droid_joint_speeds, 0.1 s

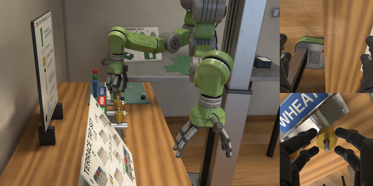R joints -39 -6 71 40 131 134 -75, 436 88 149, 0 0 -100, -44 -90 0, 29, tips 18 -22 147, 18 23 147, -18 22 147, -18 -22 147. L joints 85 -19 78 57 114 155 -143, 115 596 188, 0 0 -100, 99 13 0, 126, tips 18 74 147, 18 -74 147, -18 -74 147, -18 74 147. Torso joints 772. Base. Camera 278 1280 648, 4 -92 -39, -100 -6 4

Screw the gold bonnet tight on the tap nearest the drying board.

[0.00, -0.04, 0.10, -0.15, 0.08, -0.13, -0.98, 0.77, 0.000, 0.000, 0.000, 0.000, 0.000, 0.000, 0.000, 0.000, 0.000, 0.000, 0.000, 0.000, 0.00, 0.00, 0.00, 0.00, 0.00, 0.00, 0.00, 0.00, 0.000, 0.000, 0.000, 0.000, 0.000, 0.000, 0.000, 0.000, 0.000, 0.000, 0.000, 0.000, 0.000, 0.000, 0.000, 0.00]
